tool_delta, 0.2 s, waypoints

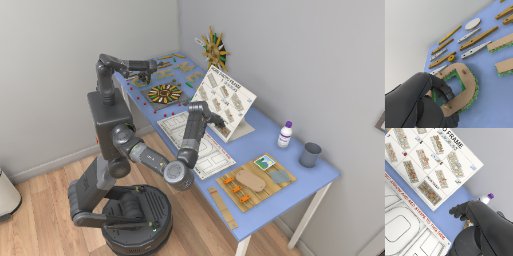R 89 851 959, 0 100 0, 70 0 71, 96, tips 15 -12 123, 21 106 124, 4 106 125, -13 107 122, -28 104 102. L -357 1036 1732, -6 100 6, 71 9 -70, 25, tips 15 -27 124, 24 -68 125, 6 -68 125, -10 -40 64, -21 -39 58. Base. Camera 1068, 0 66 75, 100 0 0

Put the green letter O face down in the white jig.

R500500500500500500500t500500500r500500500 L498503465500500502485t502484495i499510498m500510497r500500497l501500498
